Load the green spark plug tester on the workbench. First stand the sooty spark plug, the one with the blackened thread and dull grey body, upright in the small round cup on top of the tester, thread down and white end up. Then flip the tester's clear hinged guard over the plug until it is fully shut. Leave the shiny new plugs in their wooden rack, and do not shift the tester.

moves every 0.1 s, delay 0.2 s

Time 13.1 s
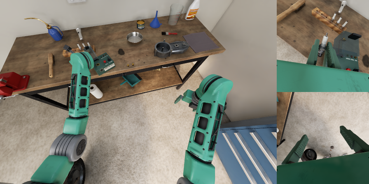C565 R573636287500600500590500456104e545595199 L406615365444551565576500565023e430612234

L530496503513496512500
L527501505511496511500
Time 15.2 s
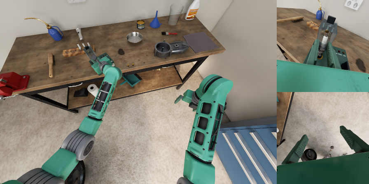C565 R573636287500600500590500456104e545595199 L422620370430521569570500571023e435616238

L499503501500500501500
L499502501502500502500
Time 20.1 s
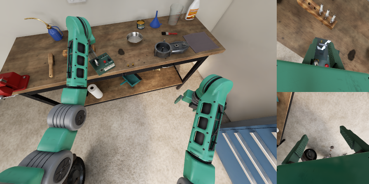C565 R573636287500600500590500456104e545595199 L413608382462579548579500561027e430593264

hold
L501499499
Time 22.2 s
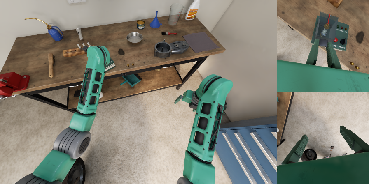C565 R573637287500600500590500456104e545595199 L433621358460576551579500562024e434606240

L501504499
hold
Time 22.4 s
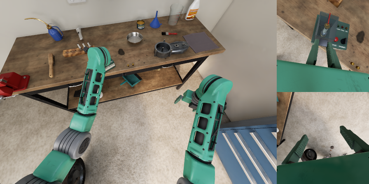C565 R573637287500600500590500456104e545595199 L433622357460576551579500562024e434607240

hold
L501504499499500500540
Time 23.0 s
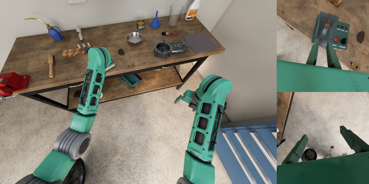C565 R573637287500600500590500456104e545595199 L433622357460576551579500562024e434607240

L500499500500500500540
L500498501500500500540
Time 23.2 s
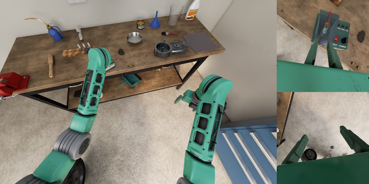C565 R573637287500600500590500456104e545595199 L433623357461576551579500562036e434607239

L501498500500500500540
L504495494500500500540
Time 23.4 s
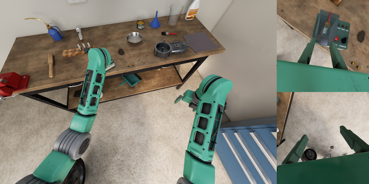C565 R573637287500600500590500456104e545595199 L433622357460576551579500562054e434607239

L509490488500500500540
L515481481500500500532
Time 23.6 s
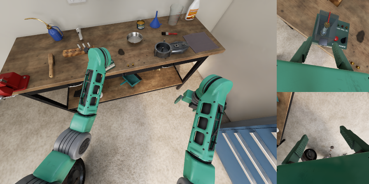C565 R573637287500600500590500456104e545595199 L434622356460576551579500562072e434607239

L518472478
L517467478
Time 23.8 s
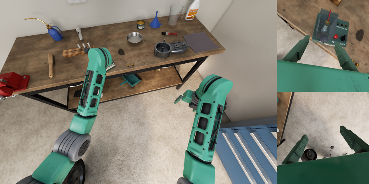C565 R573637287500600500590500456104e545595199 L437618353461576551579500562090e434606237

L515465481
L511469486
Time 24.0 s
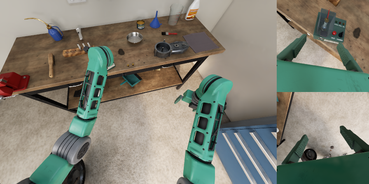C565 R573637287500600500590500456104e545595199 L440611348460576551579499562104e435605236

L508476490
L504487495
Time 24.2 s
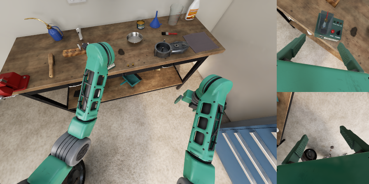C565 R573637287500600500590500456104e545595199 L443605345461576551579499561104e436602236

hold
hold
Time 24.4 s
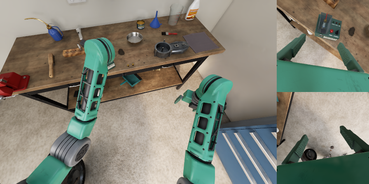C565 R573637287500600500590500456104e545595199 L444601343461576551579500562104e436601236

hold
hold
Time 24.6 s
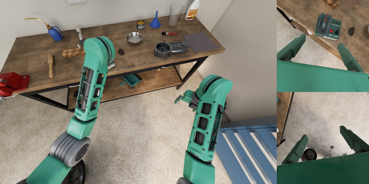C565 R573637287500600500590500456104e545595199 L444601343460576551579500562104e437601236

hold
hold
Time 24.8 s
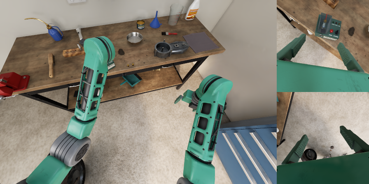C565 R573637287500600500590500456104e545595199 L444601343460576551579500562104e437601236

hold
hold
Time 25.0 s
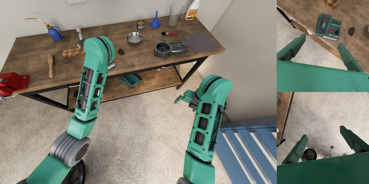C565 R573637287500600500590500456104e545595199 L444601343460576551579500562104e437601236

hold
hold
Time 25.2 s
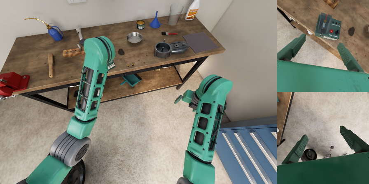C565 R573637287500600500590500456104e545595199 L444601343460576551579500562104e437601236

done
